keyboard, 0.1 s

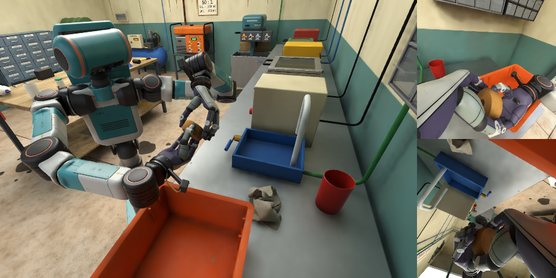R -54 312 495, 47 -57 67, 9 79 61, 61, tips 15 10 122, 21 85 123, 4 86 123, -13 81 120, -28 82 106. L -57 302 498, -50 71 -50, -79 -14 59, 69, tips 16 -4 122, 21 -89 122, 4 -88 123, -12 -91 120, -28 -90 104. Camera 596, -3 56 83, 100 4 0

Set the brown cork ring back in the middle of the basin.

R> w1 x15 L> w1 x4 index 0 2 -1 middle 0 2 0 ring 0 1 0 little 0 2 0
